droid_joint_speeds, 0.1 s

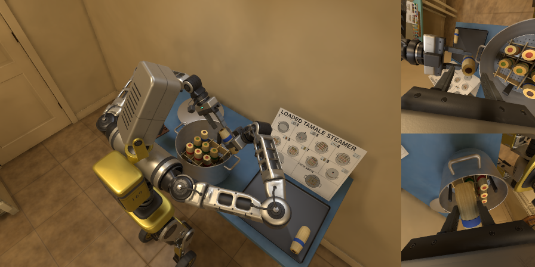R joints 115 71 -99 117 -53 75 -45, 365 -189 288, 0 55 -84, -100 0 -1, 41. L joints 103 21 -79 104 108 -57 -94, 365 -116 351, 1 -71 -71, 0 71 -71, 60. Torso joints 473. Base. Camera -181 -513 1109, 47 43 -77, 66 -75 -2

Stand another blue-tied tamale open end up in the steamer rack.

[0.01, -0.01, 0.00, 0.02, 0.00, 0.00, 0.02, 0.67, -0.07, -0.19, -0.14, -0.04, -0.23, 0.14, 0.10, 0.46, 0.000, 0.000, 0.000, 0.00]
